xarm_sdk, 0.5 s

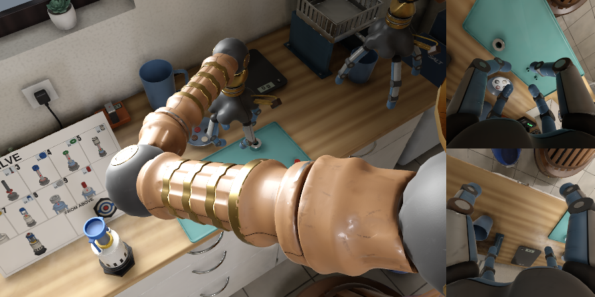R 425 -423 216, 0 0 -100, 64 77 0, 195, tips 0 -110 179, 109 0 179, 0 109 179, -109 0 179. L 620 -33 149, -1 1 -100, -98 20 1, 61, tips 0 40 179, 40 0 179, 0 -40 178, -40 0 178. Camera 131 458 1050, 43 -39 -81, -72 -69 -5
right.set_servo_cartesian([424.6, -422.7, 216.4, 179.9, -0.2, 140.1])
right.set_gripper_position(850)
right.move_thumb(0.0, -109.6, 178.9)
right.move_index(109.4, 0.0, 179.0)
right.move_middle(0.0, 109.4, 179.0)
right.move_ring(-109.4, 0.0, 179.0)
left.set_servo_cartesian([619.9, -33.1, 149.2, 179.4, 0.3, -101.7])
left.set_gripper_position(265)
left.move_thumb(0.0, 40.2, 179.2)
left.move_index(40.2, -0.1, 179.1)
left.move_middle(-0.3, -40.2, 178.4)
left.move_ring(-40.1, 0.3, 178.4)

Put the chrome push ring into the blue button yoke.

right.set_servo_cartesian([424.4, -422.6, 216.2, 179.8, -0.2, 140.1])
left.set_servo_cartesian([615.7, -115.1, 95.8, 179.8, 0.0, -101.8])
left.set_gripper_position(264)
left.move_thumb(0.0, 40.1, 178.4)
left.move_index(40.1, -0.2, 179.1)
left.move_middle(-0.3, -40.9, 178.6)
left.move_ring(-40.6, 0.3, 178.4)
